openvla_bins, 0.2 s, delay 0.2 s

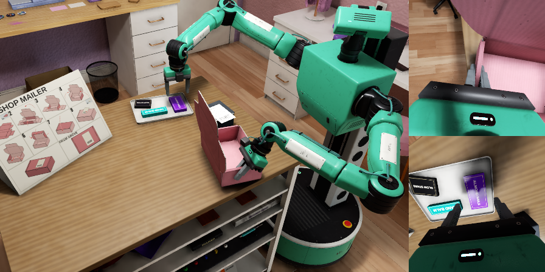R -121 -202 1664, -3 77 64, 95 -18 27, 80. L 116 139 1310, -56 74 38, -31 -61 73, 8. Base. Camera 1864, 3 -77 -64

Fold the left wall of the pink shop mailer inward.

128 128 128 128 128 128 185 128 131 131 127 127 129 70 128 128 128
